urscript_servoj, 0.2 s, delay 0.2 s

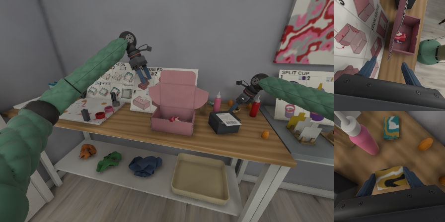R joints 91 36 -88 71 101 -68 -28, 1021 -198 46, 23 39 -89, 87 -50 1, 75. L joints 83 45 -53 82 101 -105 -49, 869 319 236, 0 -42 -91, -100 0 0, 69. Torso joints 480. Base. Camera 154 23 446, 85 22 -47, 24 -97 0
servoj([1.5898, 0.6331, -1.5353, 1.2363, 1.7700, -1.1850, -0.4813]) # right
rq_move(81) # right
servoj([1.4548, 0.7935, -0.9286, 1.4374, 1.7651, -1.8363, -0.8621]) # left
rq_move(95) # left
set_torso([0.480])
set_base([0.000, 0.000, 0.0000])

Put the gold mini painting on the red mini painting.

servoj([1.7107, 0.7006, -1.5720, 1.4917, 1.6773, -1.2307, -0.0160]) # right
rq_move(104) # right
servoj([1.4531, 0.7932, -0.9294, 1.4362, 1.7641, -1.8351, -0.8637]) # left
set_torso([0.481])
set_base([0.000, 0.000, 0.0008])
